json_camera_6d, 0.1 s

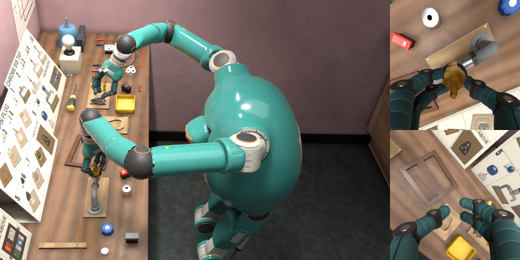R -365 -146 1855, -49 70 51, -73 -66 21, 14, tips 0 -16 145, 12 15 147, -12 15 147. L -357 139 1696, -9 74 66, -47 55 -69, 18, tips 0 18 144, 12 -20 146, -12 -14 145. Base. Camera 1381, 8 -75 -66
{"right": {"position": [-0.365, -0.146, 1.855], "rotation": [-0.480, 0.268, -0.835, -0.725, -0.657, 0.207], "gripper": 0.014, "thumb": [0.000, -0.016, 0.145], "index": [0.012, 0.015, 0.147], "middle": [-0.012, 0.015, 0.147]}, "left": {"position": [-0.357, 0.139, 1.696], "rotation": [0.876, 0.377, -0.300, -0.473, 0.551, -0.687], "gripper": 0.018, "thumb": [0.000, 0.018, 0.144], "index": [0.012, -0.020, 0.146], "middle": [-0.012, -0.014, 0.145]}, "base": [0.000, 0.000, 0.000]}

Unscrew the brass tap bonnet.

{"right": {"position": [-0.363, -0.146, 1.854], "rotation": [-0.480, 0.267, -0.836, -0.725, -0.657, 0.206], "gripper": 0.014, "thumb": [0.000, -0.016, 0.145], "index": [0.012, 0.015, 0.146], "middle": [-0.012, 0.015, 0.146]}, "left": {"position": [-0.354, 0.138, 1.693], "rotation": [0.995, 0.098, 0.032, -0.040, 0.657, -0.752], "gripper": 0.004, "thumb": [0.000, -0.018, 0.121], "index": [0.012, 0.012, 0.130], "middle": [-0.012, 0.008, 0.133]}, "base": [0.000, 0.000, 0.000]}
